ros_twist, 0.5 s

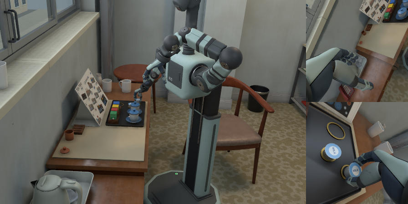R 32 -621 675, -1 1 -100, 27 -96 -1, 32, tips 12 17 105, 20 61 106, 6 61 106, -8 35 50. L 332 157 1155, -12 13 -98, -64 75 18, 70, tips 13 2 105, 17 -81 105, 3 -81 105, -11 -81 102. Base. Camera 1013 1326 1678, -45 -79 -42, -88 48 4

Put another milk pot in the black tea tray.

right_twist: {linear: {x: 0.001, y: -0.008, z: -0.032}, angular: {x: -0.01, y: -0.01, z: 0.00}}
right_gripper: {position: 0.017}
right_thumb: {thumb_x: 0.000, thumb_y: 0.000, thumb_z: 0.000}
right_index: {index_x: 0.000, index_y: 0.000, index_z: 0.000}
right_middle: {middle_x: 0.000, middle_y: 0.000, middle_z: 0.000}
right_ring: {ring_x: 0.000, ring_y: 0.000, ring_z: 0.000}
left_twist: {linear: {x: 0.000, y: 0.000, z: 0.000}, angular: {x: 0.00, y: 0.00, z: 0.00}}
left_gripper: {position: 0.071}
left_thumb: {thumb_x: 0.000, thumb_y: 0.000, thumb_z: 0.000}
left_index: {index_x: 0.000, index_y: 0.000, index_z: 0.000}
left_middle: {middle_x: 0.000, middle_y: 0.000, middle_z: 0.000}
left_ring: {ring_x: 0.000, ring_y: 0.000, ring_z: 0.000}
cmd_vel: {linear: {x: 0.000, y: 0.000}, angular: {z: 0.000}}
